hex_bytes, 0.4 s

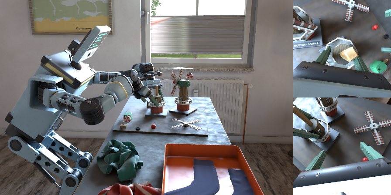R 18 441 1571, 53 77 36, 58 -2 -81, 110. L 60 464 1719, 31 84 -45, -81 -2 -59, 68. Base. Camera 573, 0 26 97, 100 1 0

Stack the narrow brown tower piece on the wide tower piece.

7217387C08D17BE6E65D180080766A800800800621800800800
